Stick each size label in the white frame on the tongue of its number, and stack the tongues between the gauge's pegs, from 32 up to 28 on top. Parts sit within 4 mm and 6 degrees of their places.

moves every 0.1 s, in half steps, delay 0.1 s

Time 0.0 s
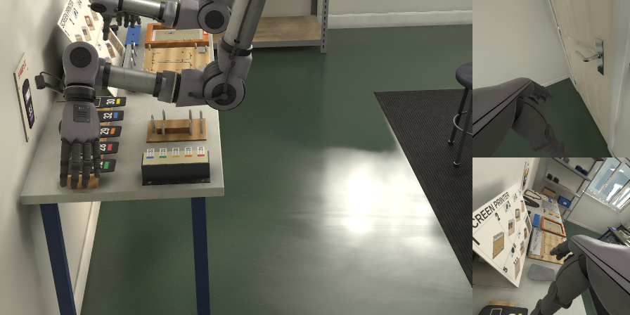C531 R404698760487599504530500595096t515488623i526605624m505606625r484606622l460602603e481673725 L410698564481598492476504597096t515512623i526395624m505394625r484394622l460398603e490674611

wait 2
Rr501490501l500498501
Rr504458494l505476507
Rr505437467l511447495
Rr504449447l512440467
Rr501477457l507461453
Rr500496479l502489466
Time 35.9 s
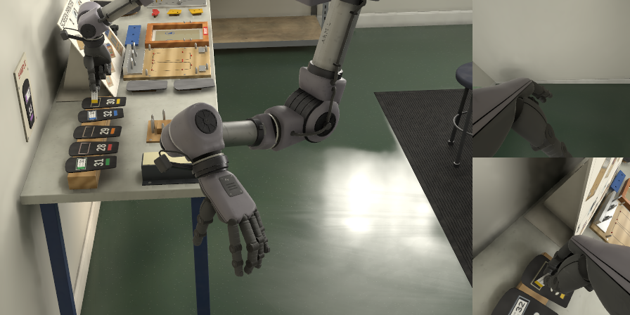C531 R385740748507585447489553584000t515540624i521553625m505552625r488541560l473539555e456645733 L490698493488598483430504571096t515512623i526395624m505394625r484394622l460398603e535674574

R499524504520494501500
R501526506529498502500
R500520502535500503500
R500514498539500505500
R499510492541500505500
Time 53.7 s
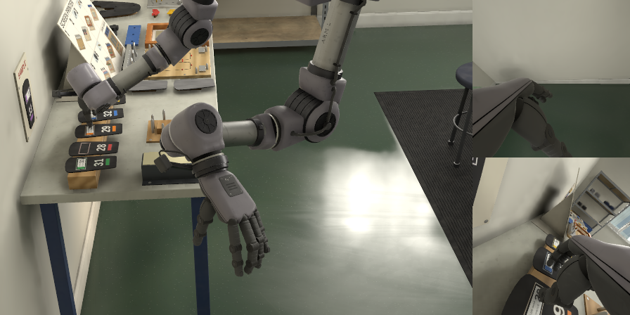C531 R389746712499599514490486598041t515518624i523575625m505575625r489540566l473538559e467671694 L490698493488598483430504571096t515512623i526395624m505394625r484394622l460398603e535674574

hold
hold
R504496497496500499500t501500500i500499500m500499500
R505484495488500498500t501504500i500496500m500495500
R511466488478500499500t500507500i499493500m500492500
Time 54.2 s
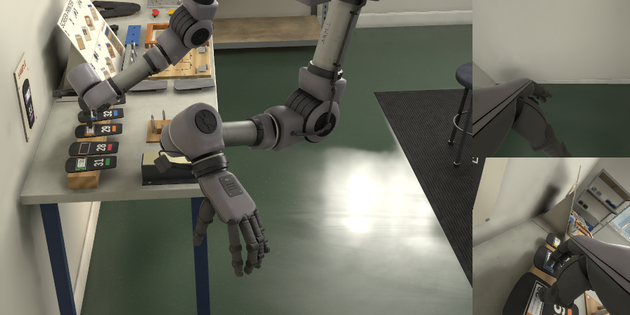C531 R389746711499599511490489599040t515519624i523575625m505574625r489540566l473538559e467671695 L491698493488598483430504571096t515512623i526395624m505394625r484394622l460398603e535674574

R522454485469502498500t500510500i499490500m500490500
R556466478465502497500t500510500i499490500m500495500
R588482476463500497500t500502500i500496500m500495500
R609494473461500495500t500502500i500497500m500497500
R614498474463502495500t500498500i500501500m500501500
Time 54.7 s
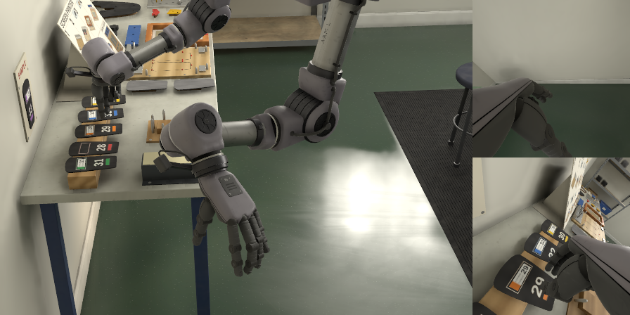C531 R403739705501599483490517598018t515530624i522563625m505563625r489540566l473538559e478668713 L490698493488598483430503571096t515512623i526395624m505394625r484394622l460398603e535674574

R616500474463502495500t500503500i500498500m500500499r500500498l500500499
R616502474463502497500t500499500i500499500m500499500r500500499l500499500
R616500474461502497500t500503500r500500501
R616500474461500495500t500503500i500499500m500499500r500501500l500500499
R616502474463500495500t500500501r500500501l500501500
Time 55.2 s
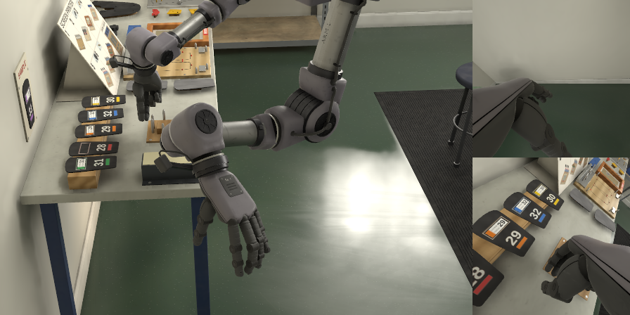C531 R429738698502590456492544589017t515530624i522562625m505562625r489540566l473537559e498655734 L491698493488598483430504571096t515512623i526395624m505394625r484394622l460398603e535674574

R613502472463502497500t500499500
R615502472463502497500t500503499i500498500m500498500r500500499l500500499
R613504472463502497500t500501500i500500501m500499501r500500499l500500501
R600514464463500497500i500501500r500499500
R581526459463500497500i500501500r500500501l500500501
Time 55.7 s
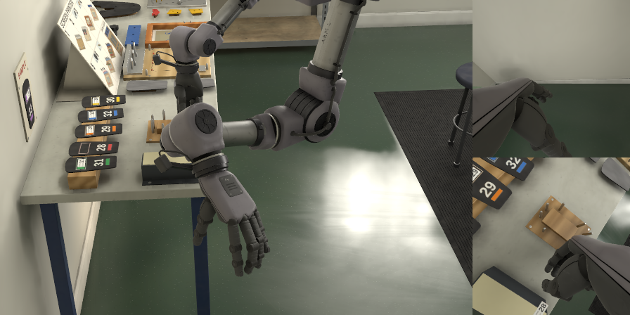C531 R461738689504569428495572569013t515533624i522561626m505561625r489540565l473538559e518642742 L491698493488598483430504571096t515512623i526395624m505394625r484394622l460398603e535674574

R549530461471500498500
R518526469482500498500
R502516482
hold
hold
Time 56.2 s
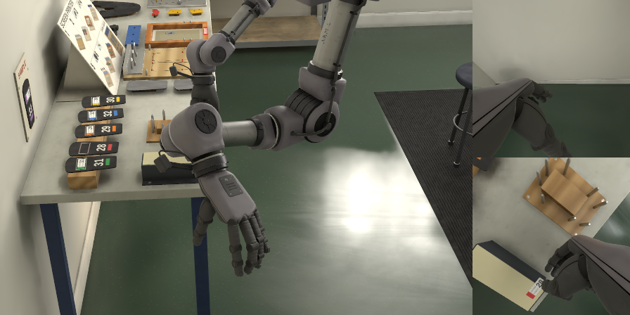C531 R470744680505554416496584554014t515532624i522562625m505561626r489540566l473538560e526643736 L490698493488598483430504571096t515512623i526395624m505394625r484394622l460398603e535674574

hold
R501510492498500498500
R502522484494500499500
R501528476492500499500
R500526474494500499500
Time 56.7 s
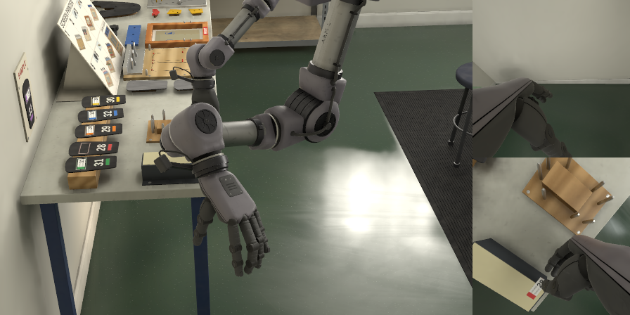C531 R470747678505552415497585552014t515532624i522562625m505561626r489540566l473538560e526646734 L490698493488598483430504571096t515512623i526395624m505394625r484394622l460398603e535674574

R502518473
R503508475498500500500t500502500i500498500m500498500
R502500486t500505500i500495500m500494500
R499498496500500500500t500505500i499495500
R498498500t500505500i499494500m500494500
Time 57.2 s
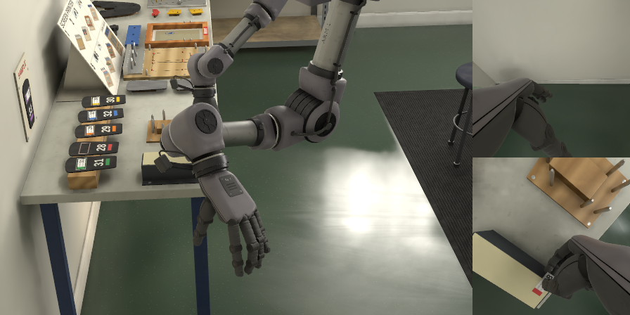C531 R471749673506550413497587550008t515535625i521559626m505557626r489540566l473538560e528650728 L491698493488598483430504571096t515512623i526395624m505394625r484394622l460398603e535674574

R500498500t500505500i499494500m500494500
R500496500t500505500i499494500
Rt500502499i500498499m500499499
Rt501506497i500498498m500498497r500500499l500500499
Rt501510496i500496497m500495497r500500497l500500497
